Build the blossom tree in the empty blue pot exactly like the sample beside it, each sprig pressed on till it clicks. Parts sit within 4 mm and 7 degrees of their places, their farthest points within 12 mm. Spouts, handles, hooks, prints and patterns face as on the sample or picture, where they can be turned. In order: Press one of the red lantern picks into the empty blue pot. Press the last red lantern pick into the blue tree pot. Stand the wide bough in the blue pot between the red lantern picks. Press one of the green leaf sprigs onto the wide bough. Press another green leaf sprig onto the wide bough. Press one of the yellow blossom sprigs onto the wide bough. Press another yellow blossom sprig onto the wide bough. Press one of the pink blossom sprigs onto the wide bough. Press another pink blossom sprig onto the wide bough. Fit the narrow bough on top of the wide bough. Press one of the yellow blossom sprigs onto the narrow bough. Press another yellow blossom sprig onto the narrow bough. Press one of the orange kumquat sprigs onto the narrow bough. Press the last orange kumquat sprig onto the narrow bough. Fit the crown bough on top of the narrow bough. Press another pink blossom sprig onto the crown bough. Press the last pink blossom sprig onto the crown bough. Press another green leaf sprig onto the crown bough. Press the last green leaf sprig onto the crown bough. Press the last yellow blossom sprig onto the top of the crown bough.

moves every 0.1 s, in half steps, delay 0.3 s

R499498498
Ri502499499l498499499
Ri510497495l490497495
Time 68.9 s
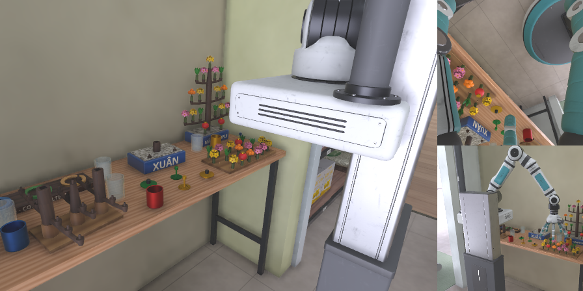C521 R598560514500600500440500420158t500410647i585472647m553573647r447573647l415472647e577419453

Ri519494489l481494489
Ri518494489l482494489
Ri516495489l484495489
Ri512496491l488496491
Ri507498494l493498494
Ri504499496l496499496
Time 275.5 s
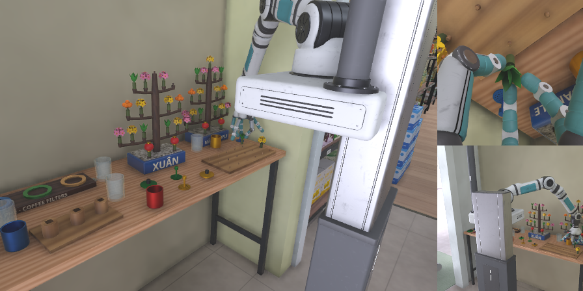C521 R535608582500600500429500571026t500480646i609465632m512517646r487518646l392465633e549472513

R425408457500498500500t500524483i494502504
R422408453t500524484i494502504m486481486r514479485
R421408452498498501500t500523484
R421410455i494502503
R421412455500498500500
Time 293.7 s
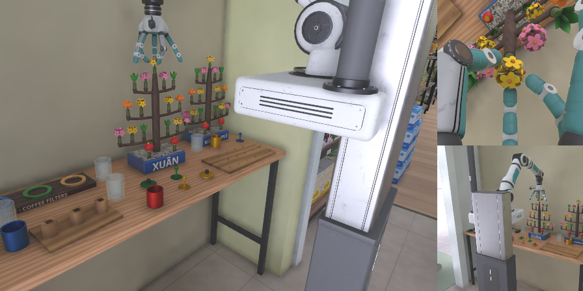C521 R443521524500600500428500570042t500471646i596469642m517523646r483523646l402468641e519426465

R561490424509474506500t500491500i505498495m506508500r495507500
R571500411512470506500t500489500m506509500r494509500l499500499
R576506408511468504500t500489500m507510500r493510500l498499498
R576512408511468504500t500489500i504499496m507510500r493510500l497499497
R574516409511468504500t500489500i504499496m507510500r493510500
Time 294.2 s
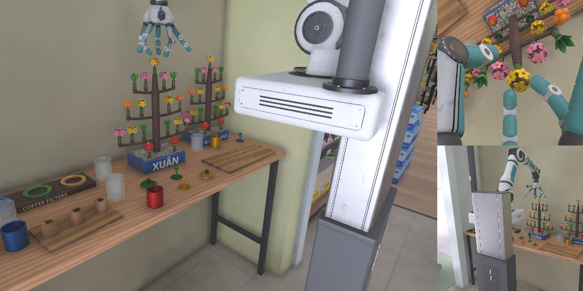C521 R451515513497600505420495559054t500465646i612464630m520528646r479528646l389464631e531415454

R572518410509470506500t500489500m507510500r493510500l499499498
R570520414509470506500t500491500i504499496r494508500l498499498
R563522425508474504500i504499496m504505500
R551524439507480502500
R533522460504486502500l499500499
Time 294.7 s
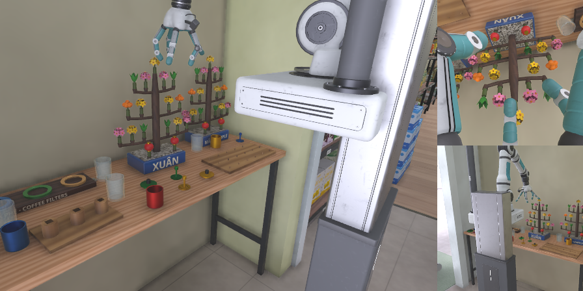C521 R468518490489599514407485534084t500449647i610464632m529541646r471540646l388464630e554405435

R517518480501492502500
R508510494
R504504499
hold
hold
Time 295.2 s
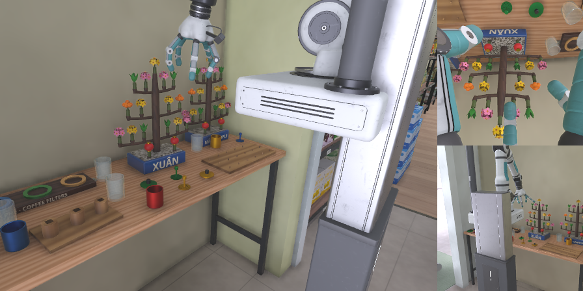C521 R481524474482597518403480514100t500442647i610465632m534547646r466547646l387463629e568405428

hold
hold
hold
hold
hold
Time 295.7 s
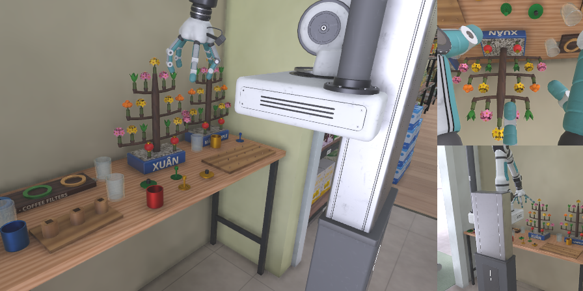C521 R482525473483597517403480514100t500442647i610465632m534547646r466547646l387464629e568405428

hold
hold
hold
hold
hold
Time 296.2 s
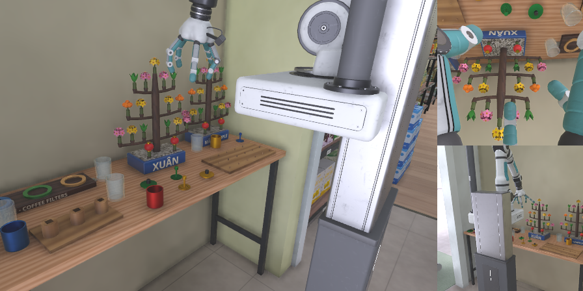C521 R482525473483597517403480514100t500442647i610465632m534547646r466547646l387464629e568405428

done
